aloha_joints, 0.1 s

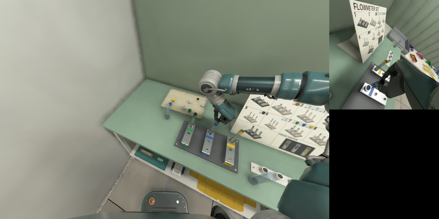R joints 109 48 -120 111 -88 109 -8, 439 -266 1035, 0 -1 -100, -41 -91 1, 6, tips 15 32 125, 16 60 126, 6 45 64, -10 42 57, -22 41 52. Torso joints 760. Base. Camera 130 -3 1477, 64 1 -77, 2 -100 0
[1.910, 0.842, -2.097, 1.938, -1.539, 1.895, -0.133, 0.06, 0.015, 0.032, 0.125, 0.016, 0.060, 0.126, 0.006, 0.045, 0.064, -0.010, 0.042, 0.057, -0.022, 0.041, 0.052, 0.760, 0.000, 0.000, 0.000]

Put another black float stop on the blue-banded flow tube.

[1.900, 0.835, -2.099, 1.929, -1.545, 1.886, -0.133, 0.00, 0.016, 0.039, 0.123, 0.017, 0.052, 0.124, 0.006, 0.045, 0.064, -0.011, 0.042, 0.057, -0.021, 0.041, 0.052, 0.760, 0.000, 0.000, 0.000]
